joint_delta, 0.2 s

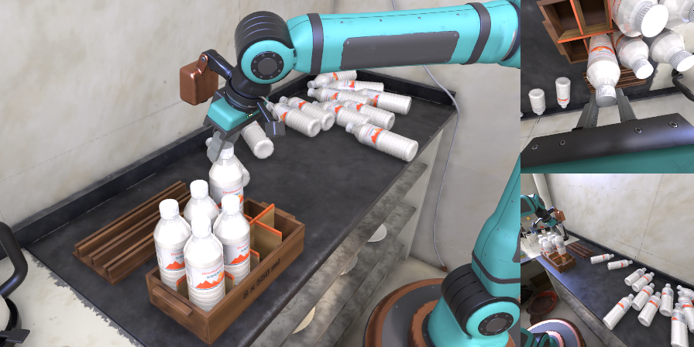R joints -30 -7 99 -16 69 43, 608 246 271, 40 -7 -91, 18 98 1, 30. Camera 265 850 676, 33 -76 -55, -91 -41 1

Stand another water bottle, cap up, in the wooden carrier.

R499499543495462512490
